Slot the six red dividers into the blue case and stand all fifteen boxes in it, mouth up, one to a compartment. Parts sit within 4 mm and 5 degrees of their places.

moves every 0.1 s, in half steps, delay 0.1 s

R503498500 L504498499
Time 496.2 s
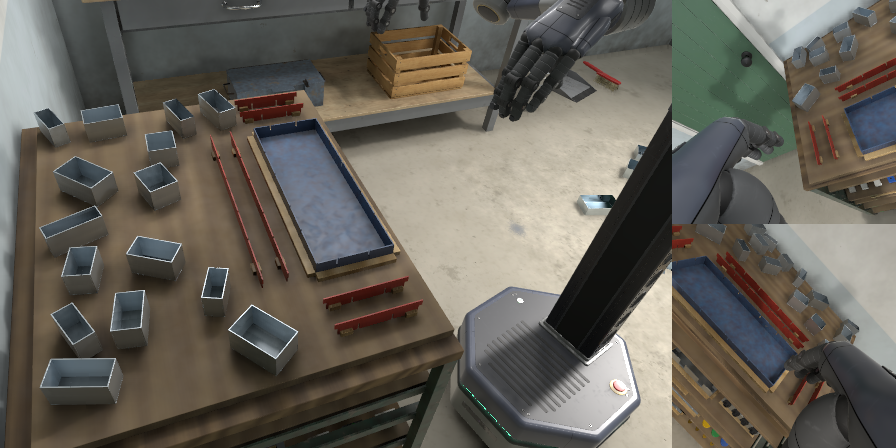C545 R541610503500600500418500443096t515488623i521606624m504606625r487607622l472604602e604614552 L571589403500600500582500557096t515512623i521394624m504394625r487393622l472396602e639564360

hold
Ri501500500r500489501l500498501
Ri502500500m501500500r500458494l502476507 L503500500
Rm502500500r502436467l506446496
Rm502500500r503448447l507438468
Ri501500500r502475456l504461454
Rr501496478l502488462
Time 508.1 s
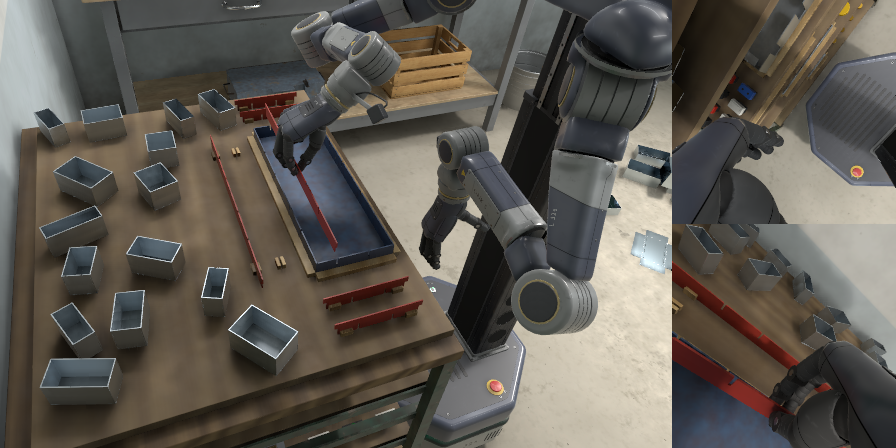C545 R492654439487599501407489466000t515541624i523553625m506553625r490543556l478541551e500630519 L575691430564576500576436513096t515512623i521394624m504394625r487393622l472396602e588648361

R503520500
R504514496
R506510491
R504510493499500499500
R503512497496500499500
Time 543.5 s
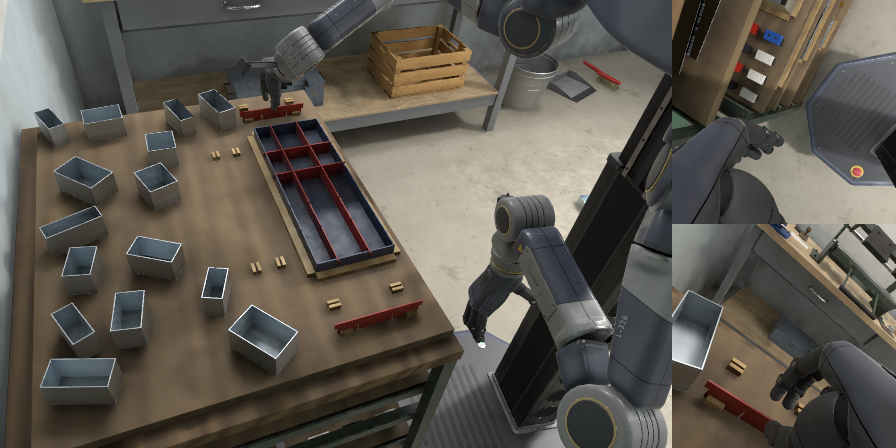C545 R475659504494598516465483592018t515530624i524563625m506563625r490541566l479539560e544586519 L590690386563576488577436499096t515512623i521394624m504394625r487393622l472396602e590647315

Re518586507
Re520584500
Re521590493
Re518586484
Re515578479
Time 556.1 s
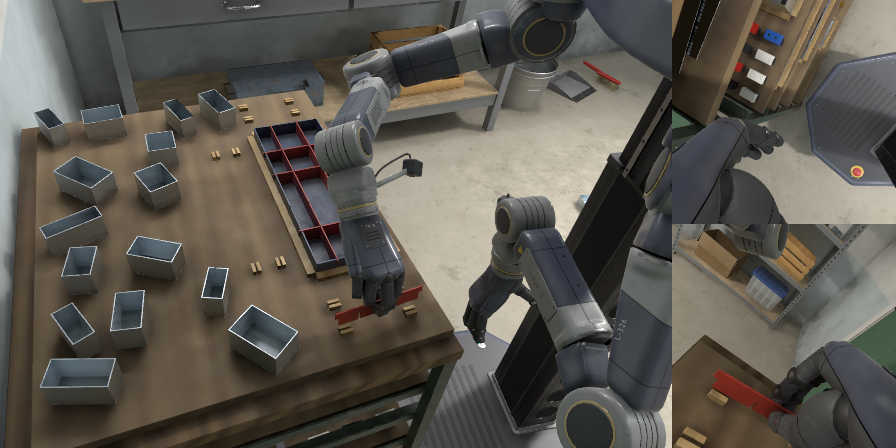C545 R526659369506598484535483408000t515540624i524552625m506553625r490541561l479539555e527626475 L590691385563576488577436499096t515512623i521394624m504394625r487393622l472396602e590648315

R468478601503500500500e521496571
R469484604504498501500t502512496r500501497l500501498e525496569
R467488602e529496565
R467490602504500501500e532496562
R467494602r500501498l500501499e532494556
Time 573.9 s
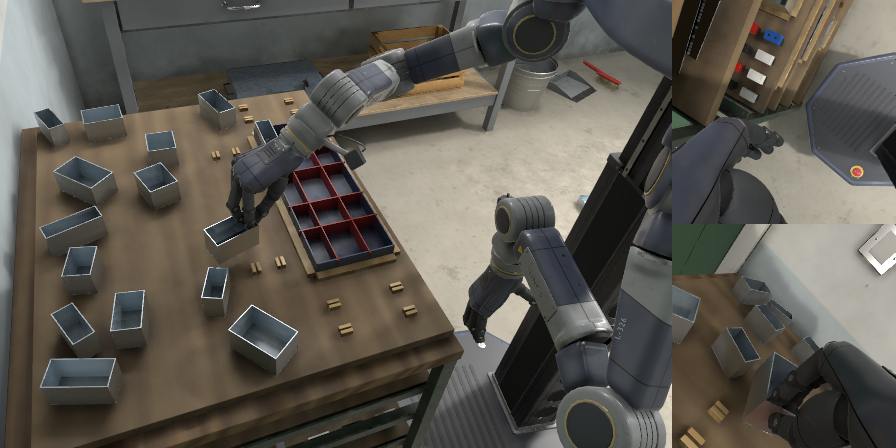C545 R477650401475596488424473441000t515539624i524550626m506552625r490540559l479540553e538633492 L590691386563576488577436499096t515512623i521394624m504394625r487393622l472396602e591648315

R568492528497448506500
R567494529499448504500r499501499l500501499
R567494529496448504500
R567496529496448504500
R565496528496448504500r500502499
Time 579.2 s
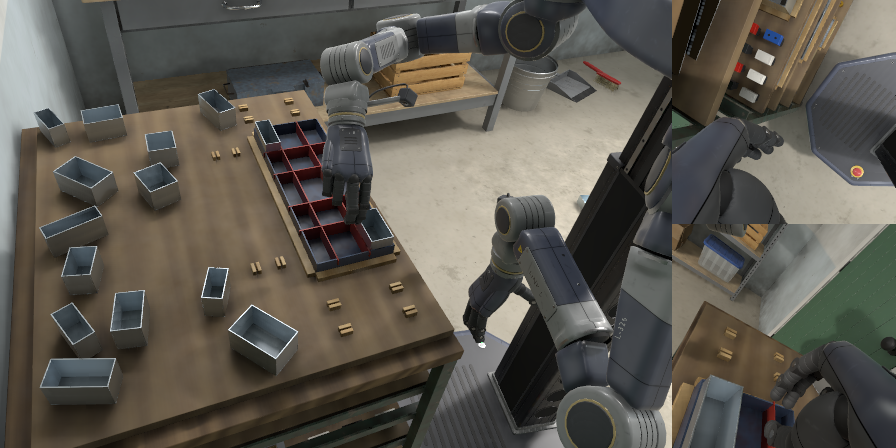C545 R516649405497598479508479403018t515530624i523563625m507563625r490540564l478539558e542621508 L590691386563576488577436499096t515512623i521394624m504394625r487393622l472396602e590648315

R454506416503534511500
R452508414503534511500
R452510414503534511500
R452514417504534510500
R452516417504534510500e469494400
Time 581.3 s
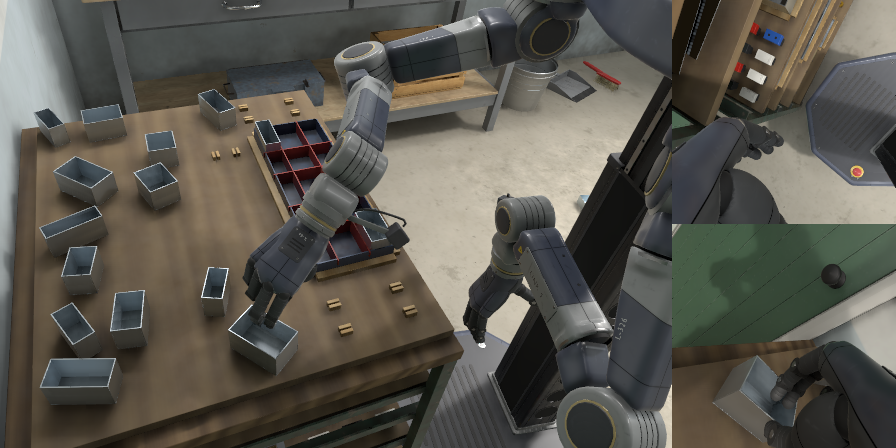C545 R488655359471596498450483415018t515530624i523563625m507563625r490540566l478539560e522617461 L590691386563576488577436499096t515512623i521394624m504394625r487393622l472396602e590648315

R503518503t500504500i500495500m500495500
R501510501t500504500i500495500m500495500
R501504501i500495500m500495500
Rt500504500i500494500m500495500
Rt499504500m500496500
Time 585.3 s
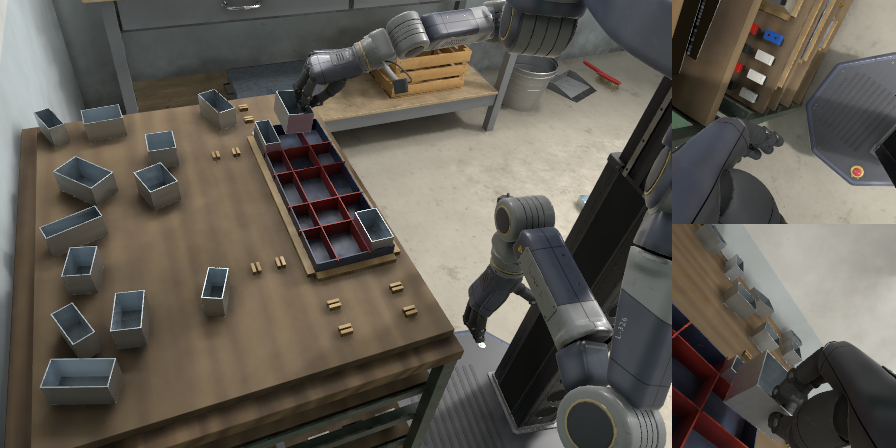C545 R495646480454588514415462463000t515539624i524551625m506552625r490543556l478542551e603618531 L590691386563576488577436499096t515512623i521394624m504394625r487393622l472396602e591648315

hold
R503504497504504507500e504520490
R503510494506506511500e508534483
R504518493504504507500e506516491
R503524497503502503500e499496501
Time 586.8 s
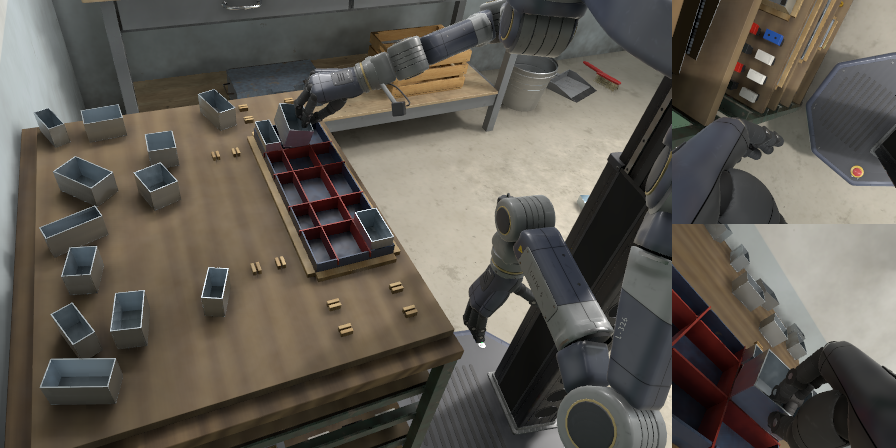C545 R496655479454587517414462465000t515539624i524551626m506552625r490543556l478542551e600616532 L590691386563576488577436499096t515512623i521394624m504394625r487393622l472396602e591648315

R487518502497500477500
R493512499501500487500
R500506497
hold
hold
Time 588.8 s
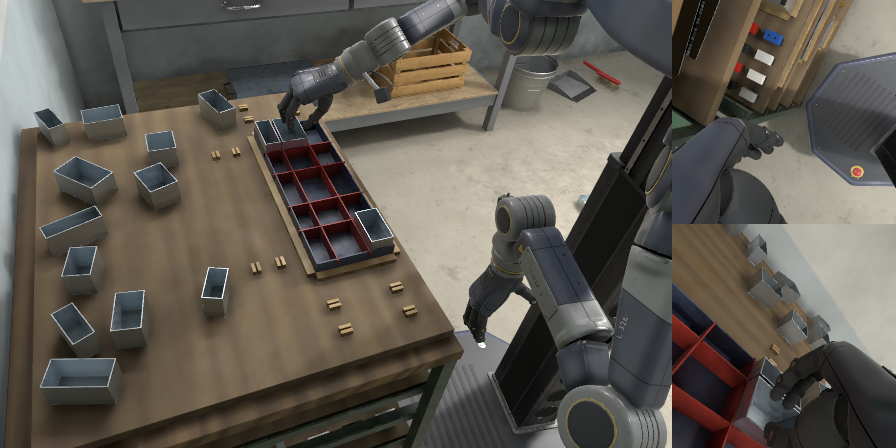C545 R491653472471595515408477468019t515529624i524563626m506563625r490540563l478539557e582604535 L590691386563577488577436499096t515512623i521394624m504394625r487393622l472396602e591648315

R479492398494508497500r500500502l500500502e385532452
R479494398494508497500e388530440
R478494400494510497500r500500502e392524430
R479496398494510497500e399520420
R479498398494508497500e410516415
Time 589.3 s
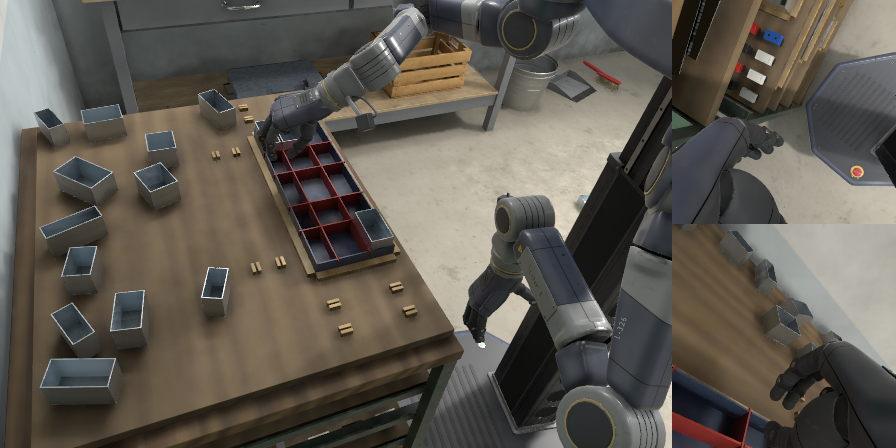C545 R484651444476596512405479478019t515530624i524563626m506563625r490540566l478539560e551612521 L590691386563576488577436499096t515512623i521394624m504394625r487393622l472396602e590648315

R479498398494508497500e420512410
R479498401493508499500e431508407
R481500400493508499500e441504406
R479500398493508499500e450502403
R478502400493508499500e458500400
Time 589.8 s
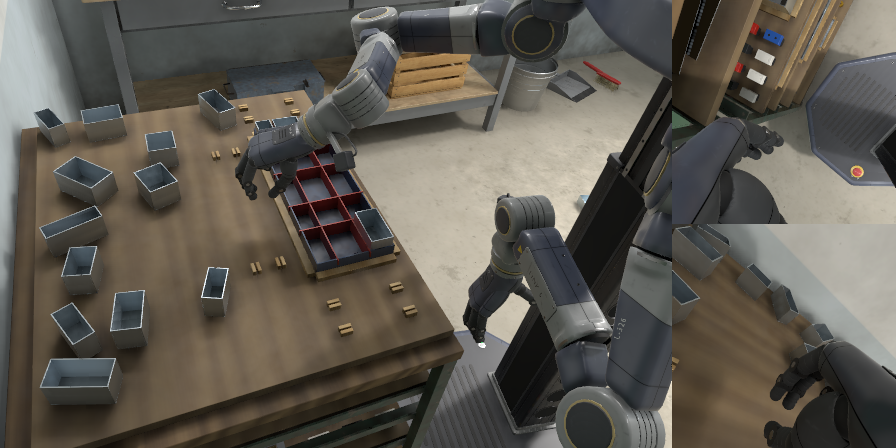C545 R478652416479598508403481487019t515530624i524563626m506563625r490540566l478539560e529615496 L590691386563576488577436499096t515512623i521394624m504394625r487393622l472396602e590648315

R479502401493508499500e466498400
R479502401493508499500e475496400
R479504401493508499500e483494400
R479506401493508499500e490492398
R482508410494508500500e498492408
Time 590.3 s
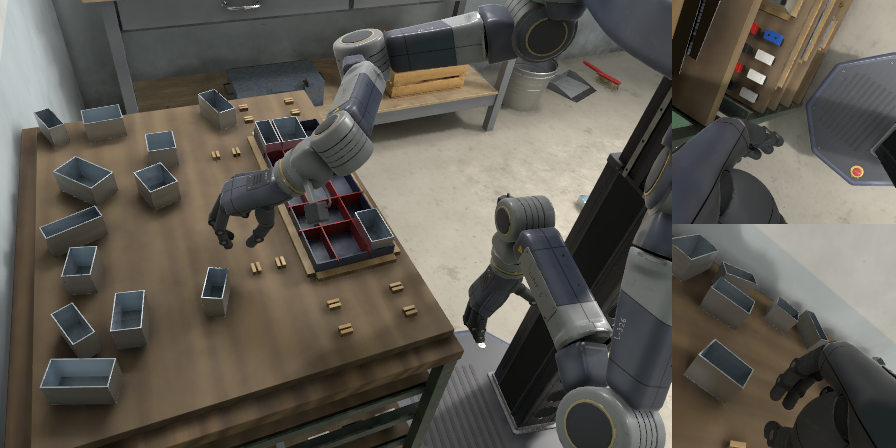C545 R471653388483598503402483497019t515530624i524563626m506563625r490540566l478539560e521614468 L590691386563576488577436499096t515512623i521394624m504394625r487393622l472396602e590648315

R485510427494506500500e503494422
R490506451494504500500
R497502480
hold
hold
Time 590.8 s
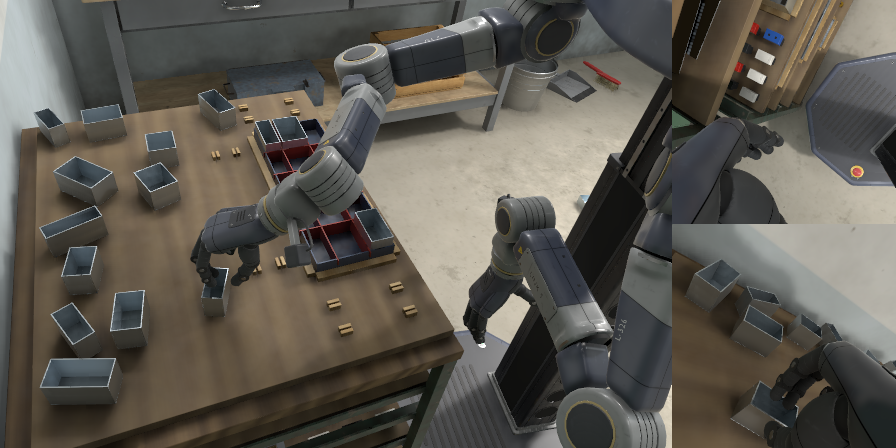C545 R468655373483599501401483501019t515530624i524563626m506563625r490540566l478539560e521612450 L590691385563576488577436499096t515512623i521394624m504394625r487393622l472396602e590648315

hold
hold
R501498504
hold
R501500504
hold
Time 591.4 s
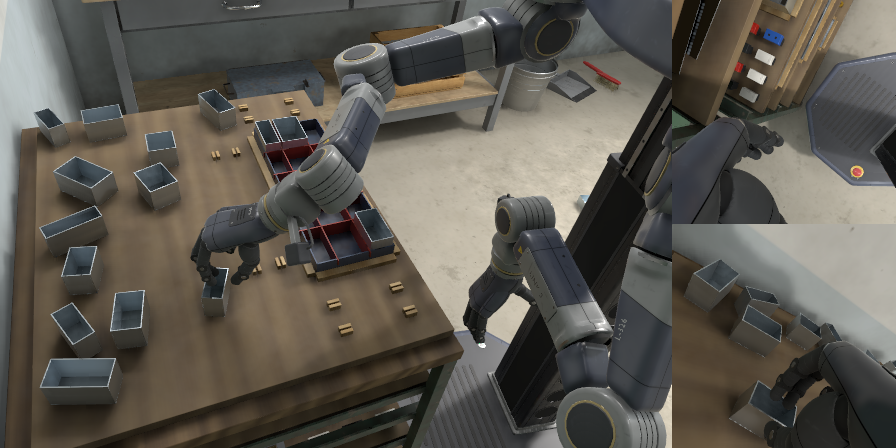C545 R468655374483599501401483501019t515530624i524563626m506563625r490540566l478539560e521613450 L590691385563576488577436499096t515512623i521394624m504394625r487393622l472396602e591648315

hold
R501498501
R501504501t500504500i500494500m500495500
R501516501499502501500
R503524503i500494499m500495500
R503520503t500503500i500493499m500495500
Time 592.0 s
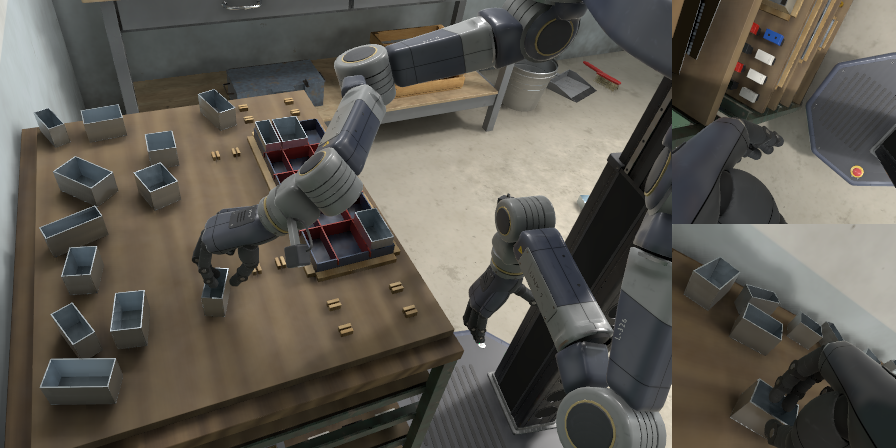C545 R468657374483598500402483502012t515532624i524559626m506560625r490540566l478539560e521614450 L590691385563576488577436499096t515512623i521394624m504394625r487393622l472396602e591648315

R501514501t500503500m500495500
R501506501t500503500i500496500m500495500
R501502501t500504500i500496500m500495500
hold
R503492503t499504500
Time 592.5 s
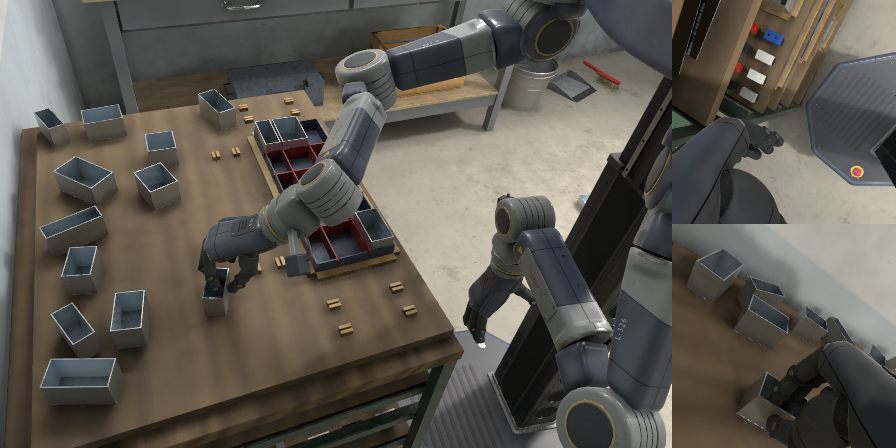C545 R468661374483598500402483502001t516537624i524552625m506553625r490540566l478539560e522615451 L590691385563576488577436499096t515512623i521394624m504394625r487393622l472396602e591648315

R503482503t500504498i499499499m500498498r500500499l501500499
R511470514501496504500t501509497i498496498m500496497r500500497l501500497
R530462535504490507500t502513495i498494497m499493496e491490550
R546462559504488507500m499494497r500500497e492494574
R554470570503486508500t501512496m499494497r500500497l501500497e499504583
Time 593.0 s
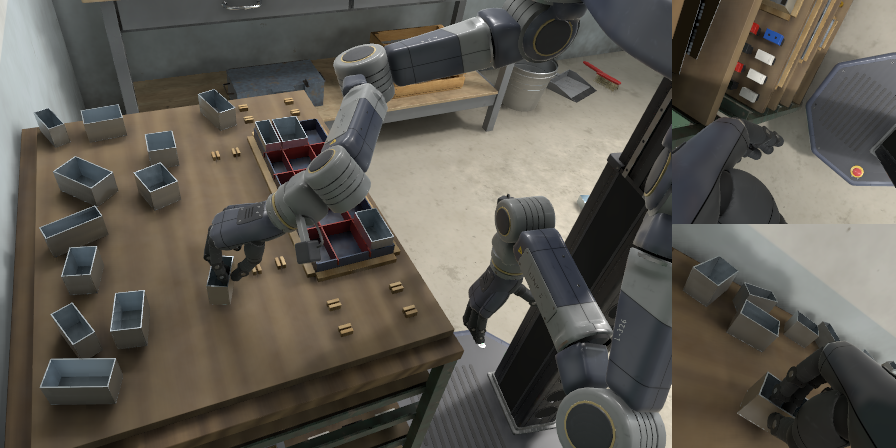C545 R471655377480598501402480498000t515539624i524551625m506551625r490540564l479539558e521614456 L590691385563576488577436499096t515512623i521394624m504394625r487393622l472396602e591648315

R560480573504484510500i498494498r500500497e507508588
R562484574504484510500r500500497e514506586
R562486574504484510500r500500497l500500498e519506586
R562490574504484510500e525504586
R562496577504486510500r500501498l500501498e532504587
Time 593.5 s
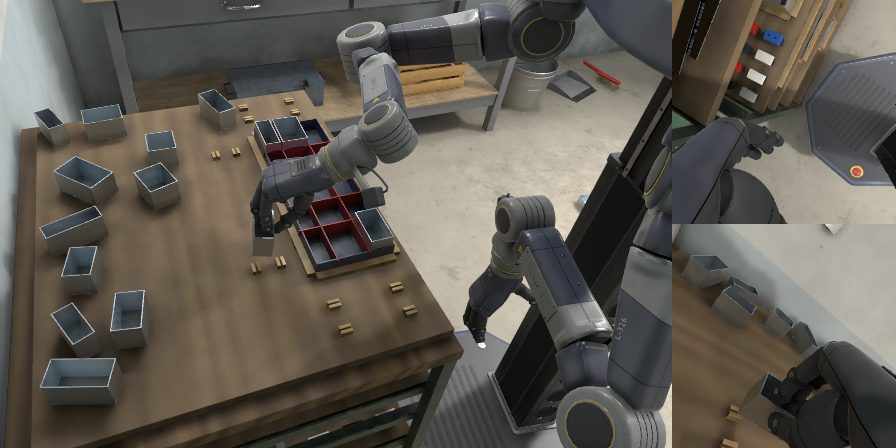C545 R486649397470595500406471484000t515539624i523551625m506551625r490539560l479539554e523615480 L590691386563576488577436499096t515512623i521394624m504394625r487393622l472396602e591648315

R562500577504486510500e539500592
R556504569503486508500
R547506555503488506500r499501499l500501499
R531506536501492504500
R514504514501496501500
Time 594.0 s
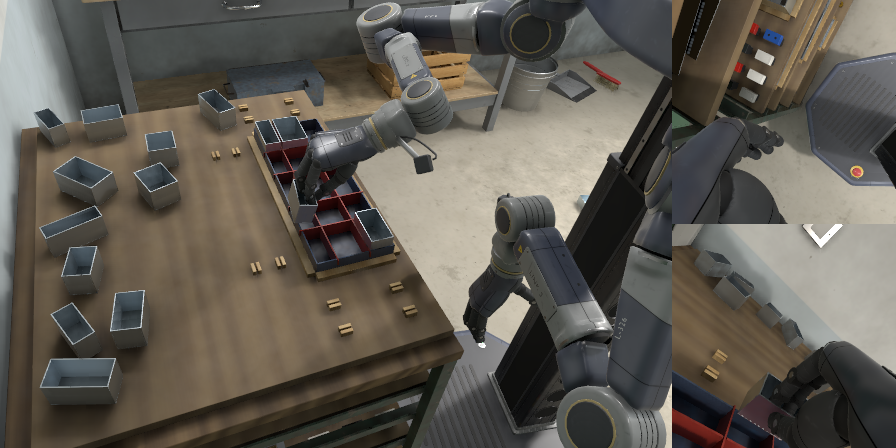C545 R501649416462592499412463471000t515539624i523551625m506551625r490540558l479540552e534616503 L590691386563576488577436499096t515512623i521394624m504394625r487393622l472396602e591648315

Rr500501499l500501499
hold
hold
Rr500502499
hold
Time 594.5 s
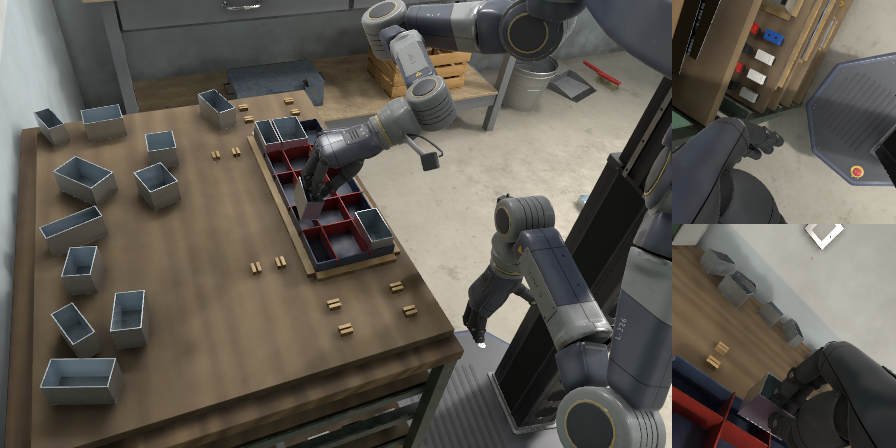C545 R503650418462592499412463469000t515539624i523551625m506551625r490542556l478542551e536616505 L590691386563576488577436499096t515512623i521394624m504394625r487393622l472396602e591648315

R503504500500492500500
R501512499501486499500
R501514501
R503512500
R508508497
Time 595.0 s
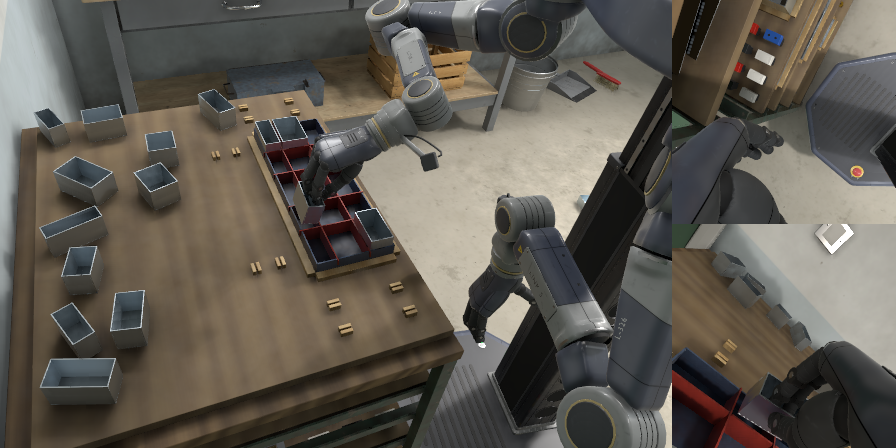C545 R503652418462593497414464463000t515539624i523551625m506551625r490543556l478542551e538615508 L590691386563576488577436499096t515512623i521394624m504394625r487393622l472396602e591648315

R511502494
R506506497499498493500e499494501
R496514501496498484500
R486520506493498473500
R482522507491498466500
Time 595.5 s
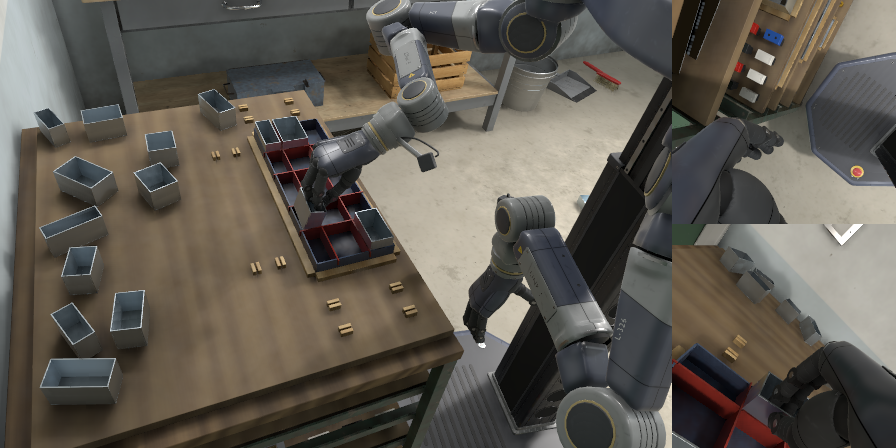C545 R503656417470595495412470463000t515539624i523551625m506551625r490543556l478542551e538615509 L590691386563576488577436499096t515512623i521394624m504394625r487393622l472396602e591648315

R484518504494500472500
R492514500498500484500e494486500
R497508497
R500502500501500499500
Rt501512496m500495498
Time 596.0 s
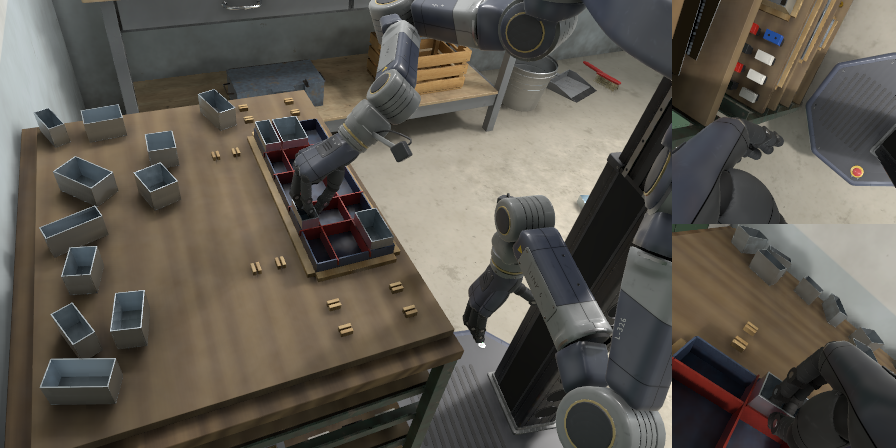C545 R500660418488599491408485463000t515539624i523551625m506551625r490543556l478542551e539612511 L590691386563576488577436499096t515512623i521394624m504394625r487393622l472396602e591648315

hold
Rt500509497i499495498m500496499
R501500499t500503499i500498499m500499499
Rt500499500i500501500m500501499
R503500500t500498500i500502500m500502499
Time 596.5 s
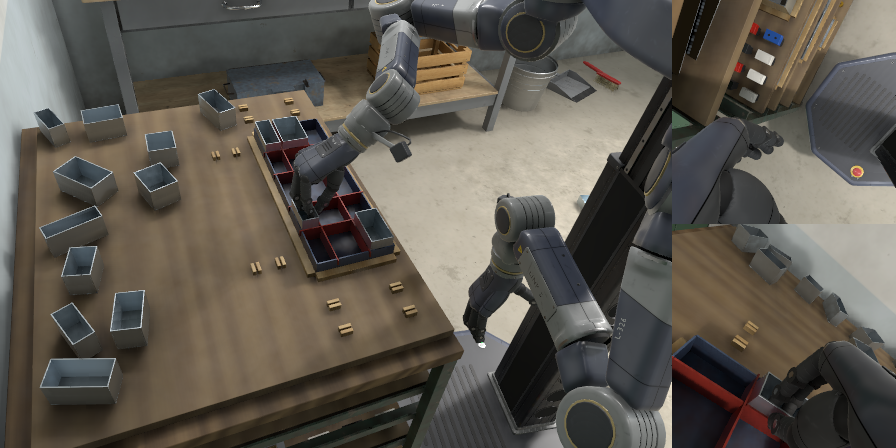C545 R500660418488599492408486463000t515538624i523551625m506551625r490543556l478542551e539612511 L590691386563576488577436499096t515512623i521394624m504394625r487393622l472396602e591648315

Rt500497500i500504500m500503500
R503498500t500496500i500504500m499504500
R503494500t500493500i500510500m500511500r500498504l501498502
R503476500t500495500m500513500r500499503l501497503
R501460499m501512501r500498507l500499504
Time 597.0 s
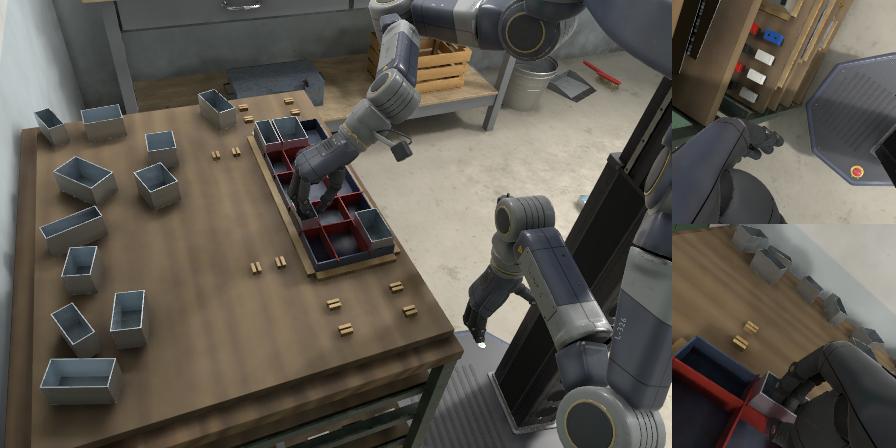C545 R501659418488599492408486463012t515532624i523559625m506559624r490542558l479541552e539612511 L590691386563576488577436499096t515512623i521394624m504394625r487393622l472396602e591648315

R501454499m500504501r500500504l500499503
R503456500m500499500r500499503
R503462500m500497500r500500502l500500502e492474500
R501470499r500500502l500500502
R500482500r500500502
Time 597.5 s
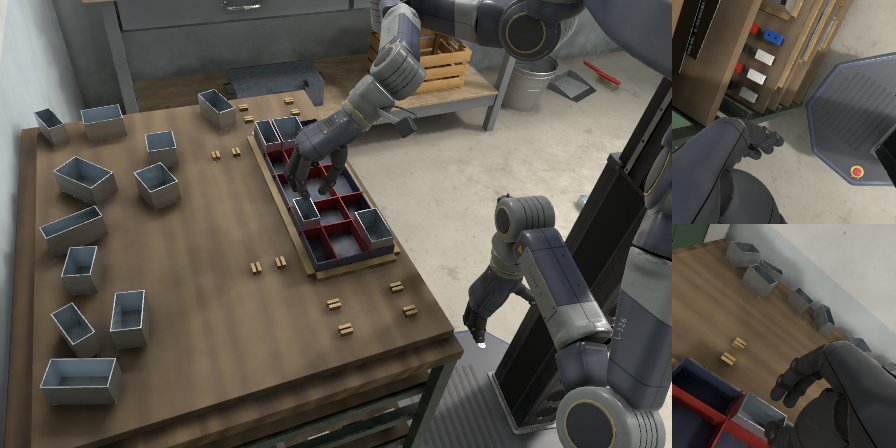C545 R500648418488599492408486463019t515530624i523563625m506565625r490541563l478539556e537605511 L590691386563576488577436499096t515512623i521394624m504394625r487393622l472396602e591648315

Rm500499500r500500502l500500502
hold
R503500500r500499501l501500502
hold
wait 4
R503498497 B500500504
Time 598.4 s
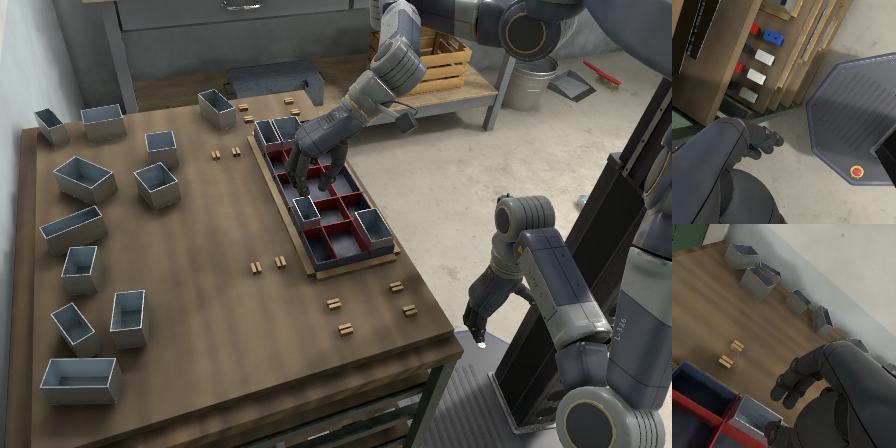C545 R500647418488599492408486463018t515530624i523563625m506563625r490540566l479539560e536604511 L590691386563576488577436499096t515512623i521394624m504394625r487393622l472396602e591648315

B500500516
B501500532
B501500547
R501500499 B501500558
B501500564
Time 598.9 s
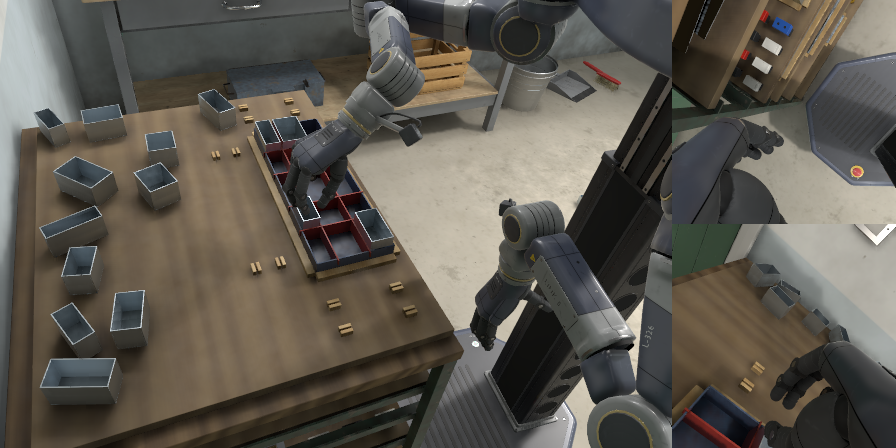C545 R500647404489599490413486453018t515530624i523563625m506563625r490540566l479539560e528604502 L593691382564576495577436507096t515512623i521394624m504394625r487393622l472396602e599648313

B502500566
B502500564
B501500557
B501501546
B501501532
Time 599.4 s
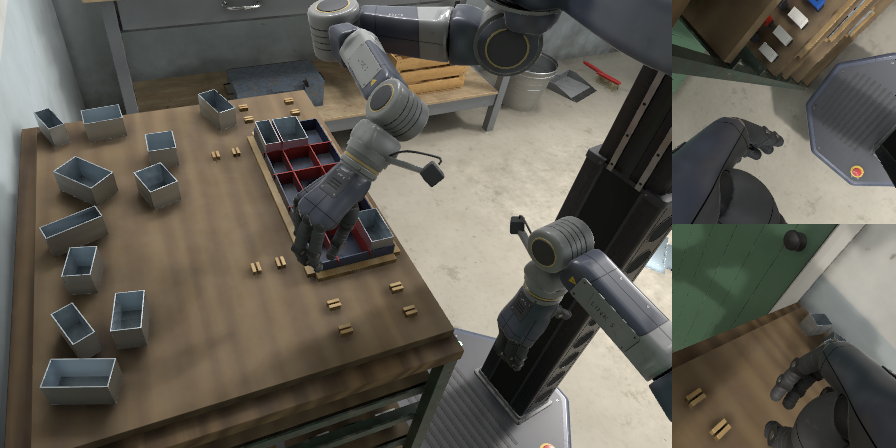C545 R505647375492599488426486434018t515530624i523563625m506563625r490540566l479539560e508604477 L601691376564576511573436525096t515512623i521394624m504394625r487393622l472396602e624648310

B500500516
hold
hold
hold
hold
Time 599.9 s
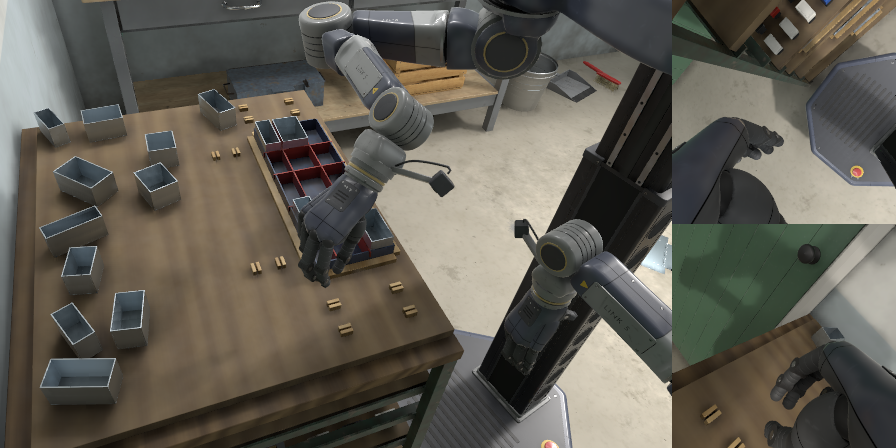C545 R507647371492599488429486431018t515530624i523563625m506563625r490540566l479539560e504604470 L602691376563577513572436528096t515512623i521394624m504394625r487393622l472396602e630648310

hold
R467500493504500504500
R432500487507500507500
R412502484509500511500e491476489
R402504483510500513500
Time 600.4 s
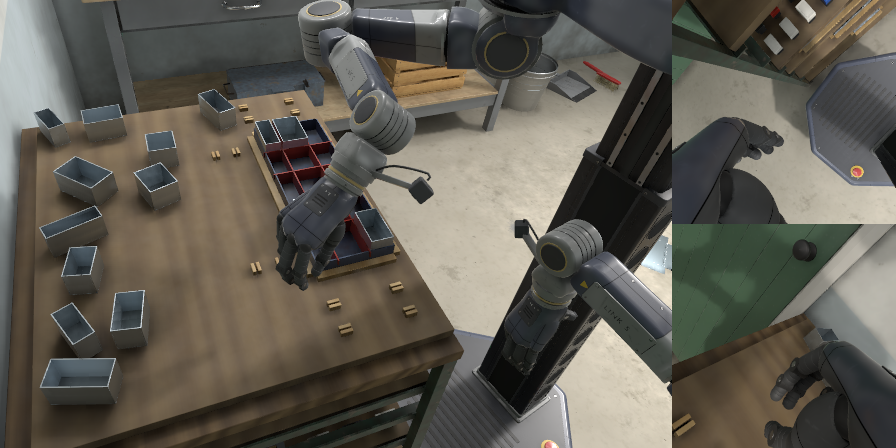C545 R497647369489599491430486430018t515530624i523563625m506563625r490540566l479539560e504603469 L602691376563576513571436528096t515512623i521394624m504394625r487393622l472396602e630648310

R399504483510500513500
R401504481510500513500e491488472
R401506481510500513500e490482465
R401508481510500513500
R399508483510500513500
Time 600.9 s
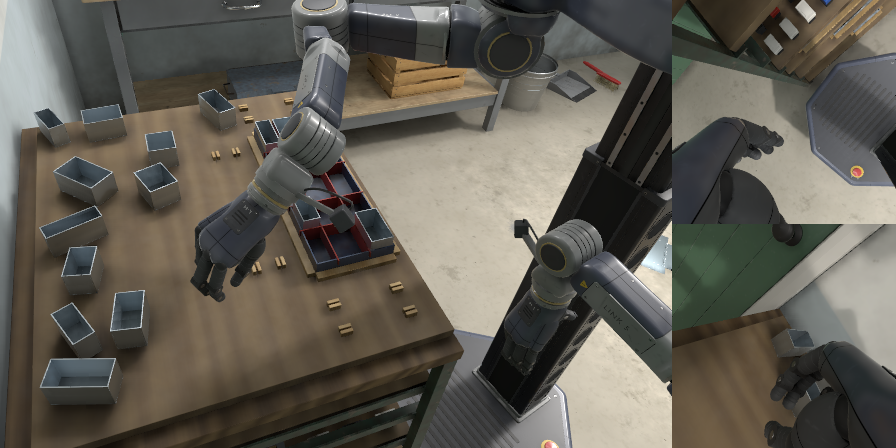C545 R468649364477597502432485429018t515530624i523563625m506563625r490540566l479539560e501597462 L602691376563576513571436528096t515512623i521394624m504394625r487393622l472396602e630648310

R401508481510500513500e494498455
R401510481509500514500e494494446
R401512481509500514500
R402512483510500513500
R405514483510500513500
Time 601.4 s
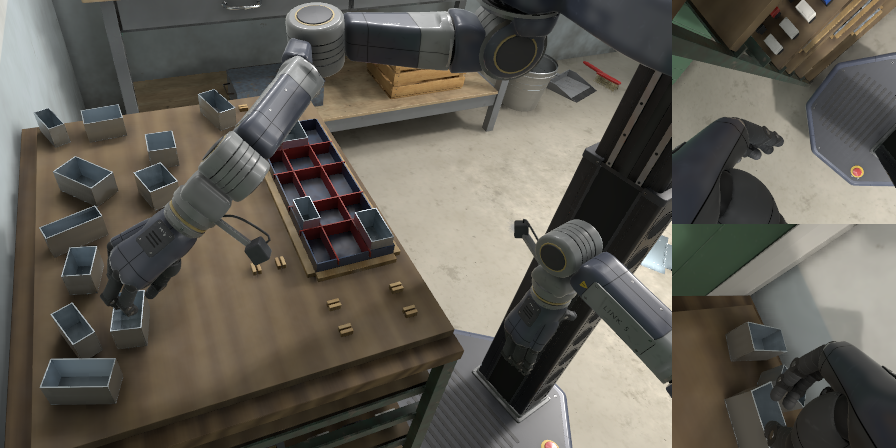C545 R439652359467594511433485427018t515530624i523563625m506563625r490540566l479539560e499596448 L602691376563576513571436528096t515512623i521394624m504394625r487393622l472396602e630648311

R416516485507500513500
R436514488506500508500
R466508495503500506500
hold
hold
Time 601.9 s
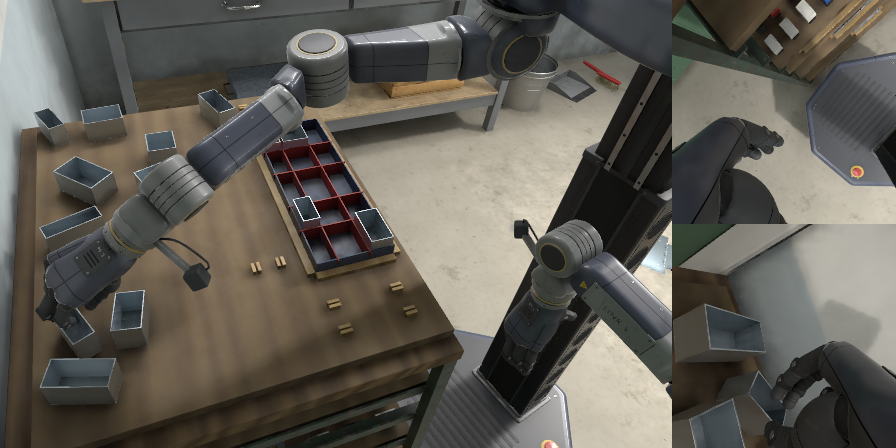C545 R421655356460590517434485426018t515530624i523563625m506563625r490540566l479539560e501600432 L602691375563576514571436528096t515512623i521394624m504394625r487393622l472396602e630648311

hold
R503514500t500503500i500497500m500496500
R503526500t500504500i500496500e504510490
R504524501i500496500m500495500e501506490
R503516503t500503500i500495500m500495500
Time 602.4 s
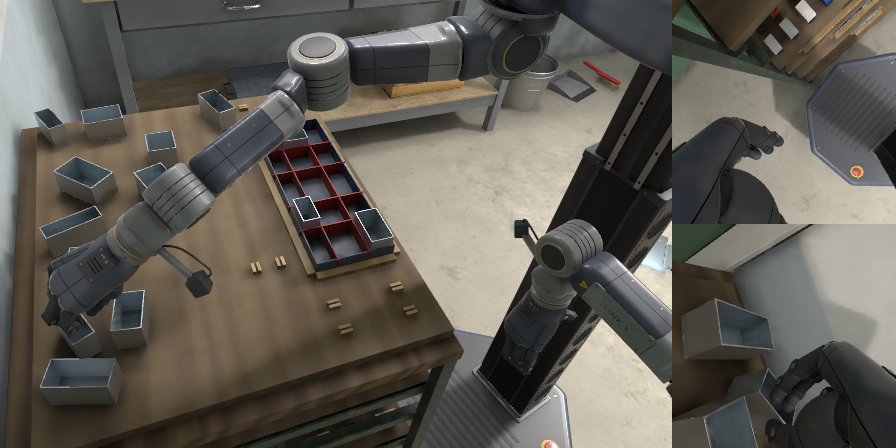C545 R421659356460590517434484426012t515533624i523560625m506560625r490540566l479539560e501601432 L602691376563576514571436528096t515512623i521394624m504394625r487393622l472396602e630648311

R503510503t500503500i500495500m500495500
Rt500503500i500495500m500495500
Rt500503500i500495500m500495500
R503494500t500503500i500495500m500496500
R503472500t500504500m500497500
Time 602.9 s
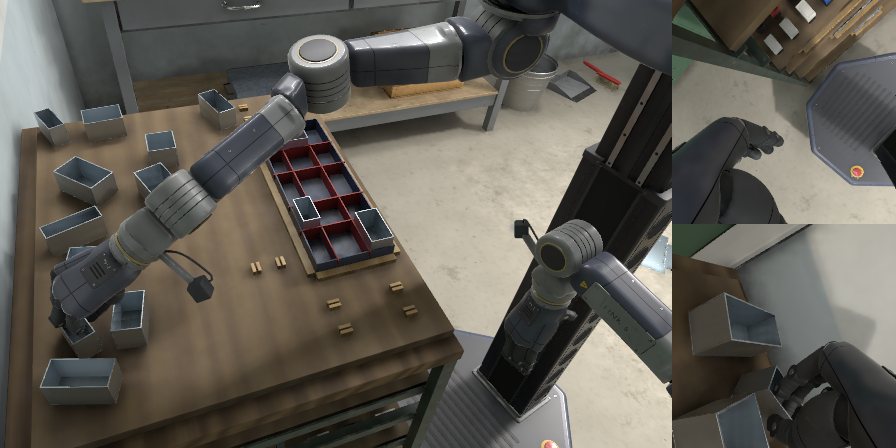C545 R421661356460590517434484426001t515537624i524553626m506553625r490540566l479539560e502602432 L602691376563576514571436528096t515512623i521394624m504394625r487393622l472396602e630648310

R504446501t499500500i500499500m500499500
R503434503t500505498i499497499m500497498l500500499
R506434506t501510496i499495498m500494497r500500497l500500497
R524452532500504503500t502514495i498494497m499493496e491470547
R543470562499508504500r500500497e491472584
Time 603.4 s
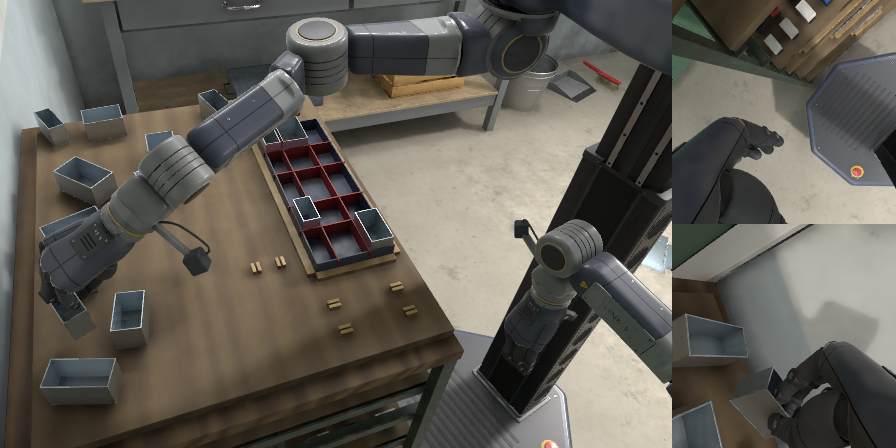C545 R422646357459590516434484427000t515538624i524551625m507551625r490540564l479539558e500596434 L602691376563576514571436528096t515512623i521394624m504394625r487393622l472396602e630648310

R555484581499510504500t502513496i498494498r500500497l501501498e497482598
R559490586499510504500r500500497l501501498e502488592
R560496587500512506500i499493497r500500497l501501498e511494592
R562494586500512506500r500500497l500500498e515494585
R560496584499512504500e522498583
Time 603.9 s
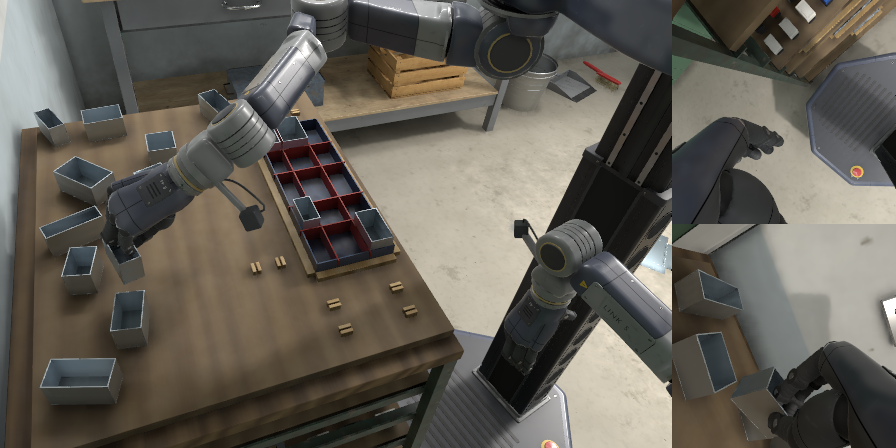C545 R437643380456588520428479434000t515539624i523551625m505551625r491540560l479540555e500591460 L602691376563576513571436528096t515512623i521394624m504394625r487393622l472396602e630648310

R560498584499512504500t501513495r500501498l500500498e525500578
R562498586500512506500e529500573
R562498586500512506500e533502572
R562500586500510506500r499501499l500501499e539504569
R560502584500510506500e543504567
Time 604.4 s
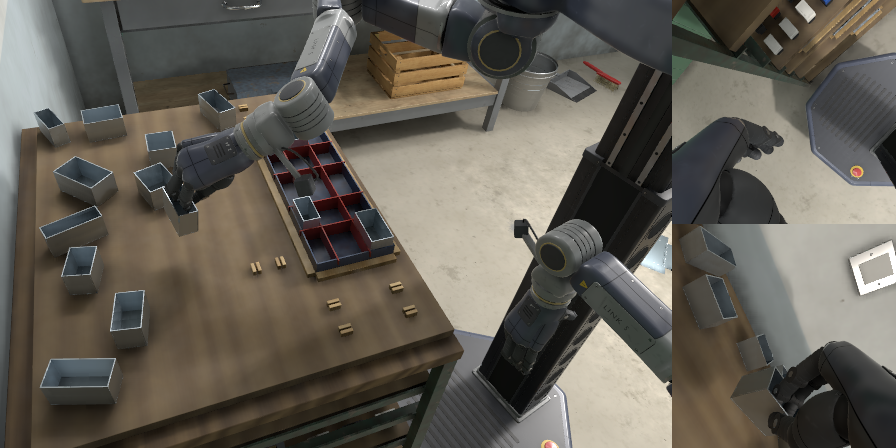C545 R453642403453585523423474442000t515539624i524551625m505551625r491541558l479540552e508591482 L602691376563576514571436528096t515512623i521394624m504394625r487393622l472396602e630648310

R560502584500512503500e547504566
R562502586500512503500r500501499l500501499e554506565
R562502586500512506500e561502566
R560502584500512506500e567498563
R560504584500512506500e577502561
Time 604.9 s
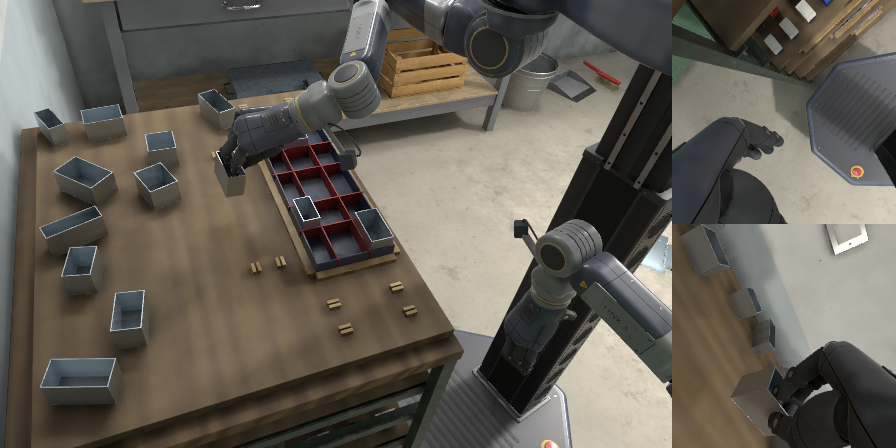C545 R470643427452583528419469450000t515539624i524551625m506551625r490542556l478542551e523592502 L602691376563576513571436528096t515512623i521394624m504394625r487393622l472396602e630648311

R560506584501512504500e585502559
R560506584501510504500e595496554 Le500500500
R557506581501510507500e597476544
R550508569500510506500e574452528
R540510553500508503500e550444515
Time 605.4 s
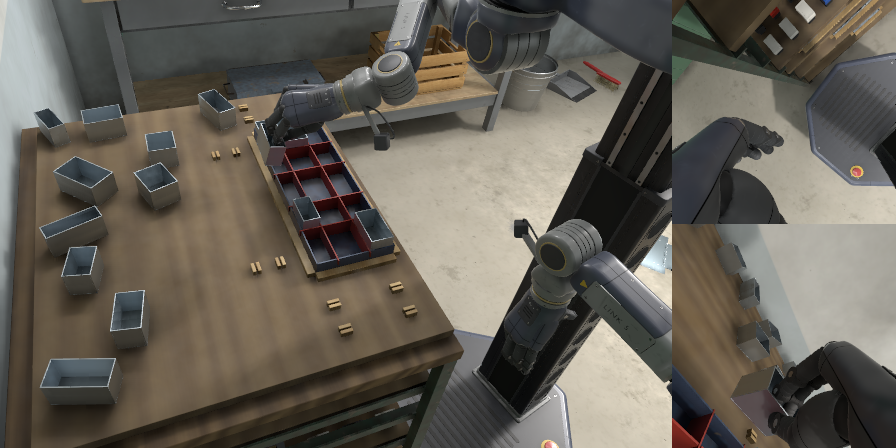C545 R486645450450580533416465459000t515539624i524551625m505551625r490542556l478542551e549590517 L602691376563576513571436528096t515512623i521394624m504394625r487393622l472396602e630648310

R523506528e524468504
R509500508e507490499
Re500494500
hold
R501500499
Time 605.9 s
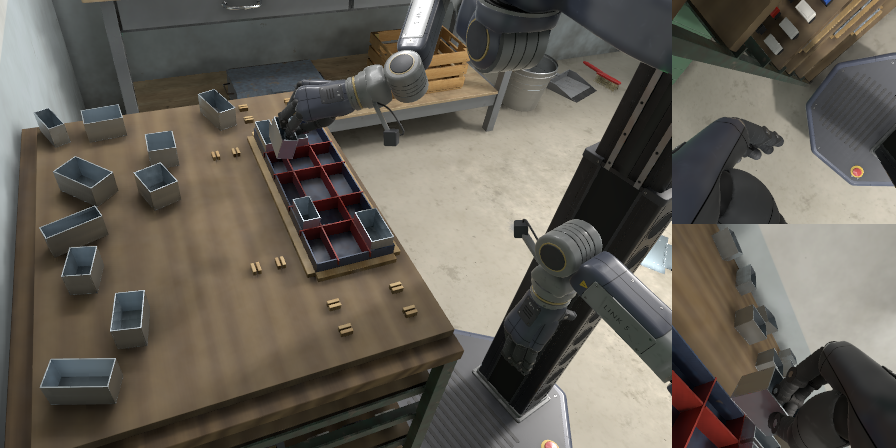C545 R489646456451580534415464461000t515539624i524551625m505551625r490542556l478542551e556582519 L602691376563576514571436528096t515512623i521394624m504394625r487393622l472396602e630648310

R501504499503496497500e491488494
R499508499503494494500e487472493
R499516499e477476492
R501524499500498500500e472492489
R500522500e474494492
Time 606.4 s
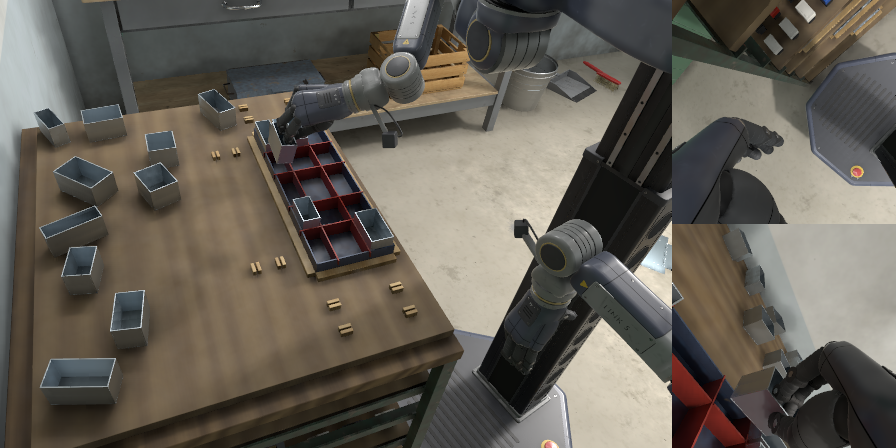C545 R489649455452581534415467458000t515539624i524551625m505551625r490542556l478542551e553578517 L602691376563576513571436528096t515512623i521394624m504394625r487393622l472396602e630648310

R497514503e484494496
R500512503e493506499
R503512500e494512500
R508506497
R513502496
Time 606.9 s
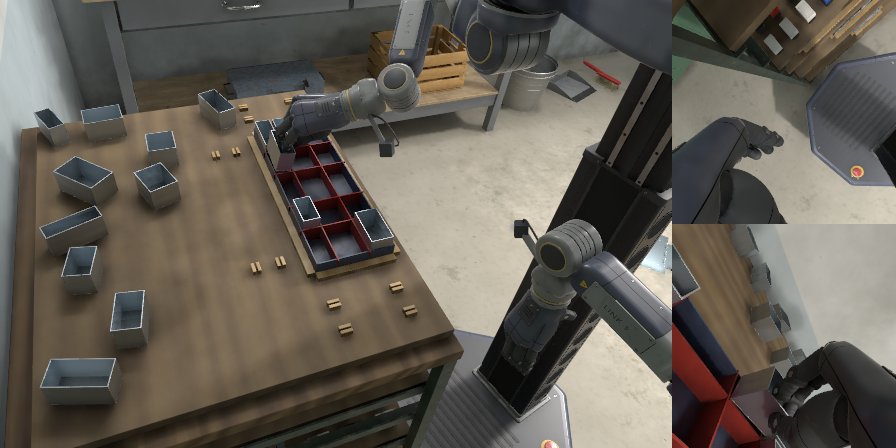C545 R488653456451581534416467458000t515539624i524551625m505551625r490542556l478542551e549579516 L602691376563576513571436528096t515512623i521394624m504394625r487393622l472396602e630648310

R506506497499500493500
R497512500497498483500
R489518503494498475500
R483520506493498468500e490444482
R486518503495500473500e486466483
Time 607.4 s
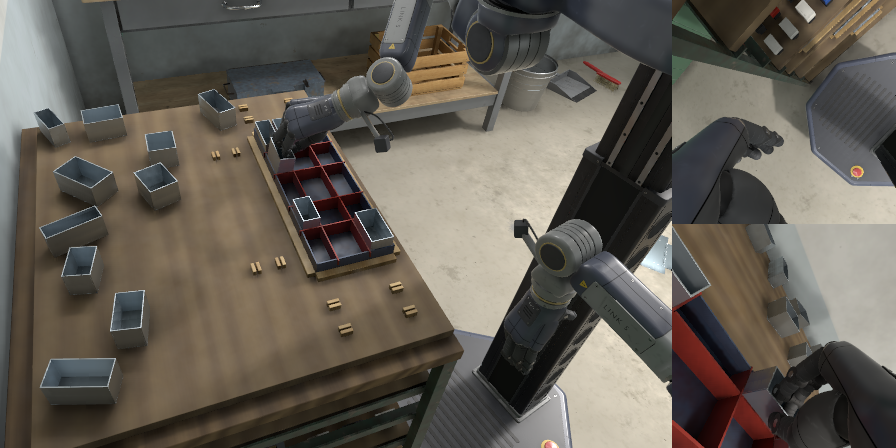C545 R488658456464588531412479458000t515539624i524551625m505551625r490542556l478542551e547574515 L602691376563576513571436528096t515512623i521394624m504394625r487393622l472396602e630648311

R491514497501500484500e482492490
R499508499
hold
R503498500500500500500
hold
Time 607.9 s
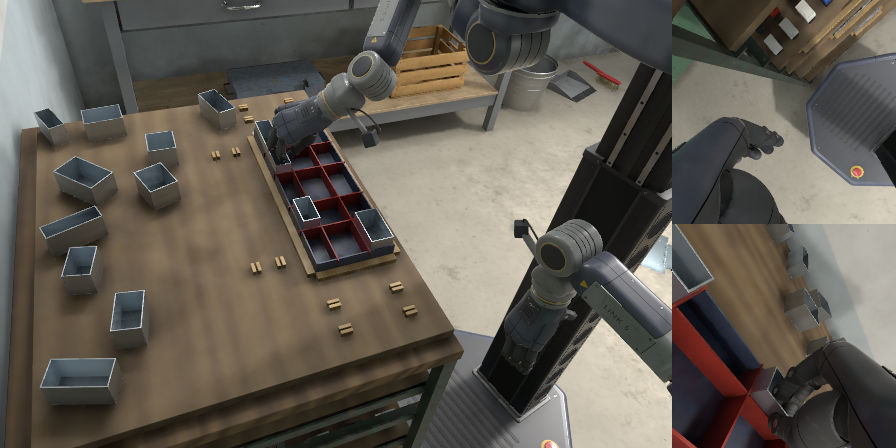C545 R486660456473592530410488458000t515539624i524551625m505551625r490542556l478542551e544570512 L602691376563576513571436528096t515512623i521394624m504394625r487393622l472396602e630648310

hold
hold
Re513522513
Re526544522
Re529552522
Re528554520
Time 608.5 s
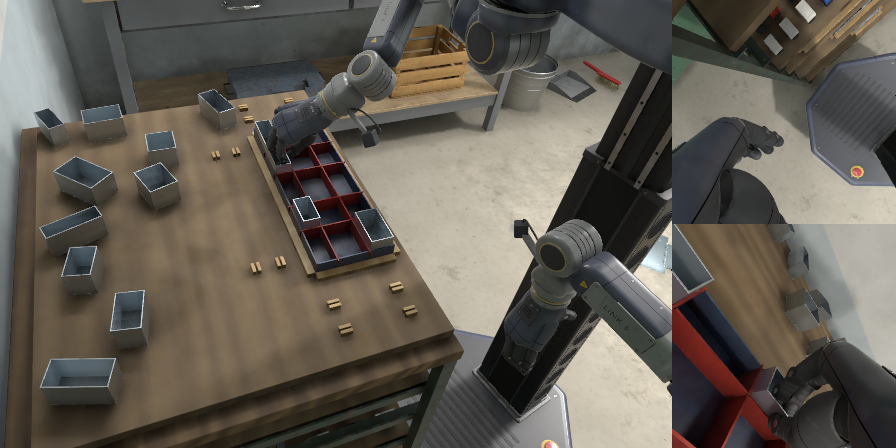C545 R486660456474592530410488458000t515539624i524551625m505551625r490542556l478542551e547575515 L602691376563576513571436528096t515512623i521394624m504394625r487393622l472396602e630648310

R501500499t501507498i499497499m500497499
Rt500501500i500499500m500499500
R503500500t500498500i500502500m500502500
Rt500497500i500503500m500503500
Rt500496500i500504500m500504500
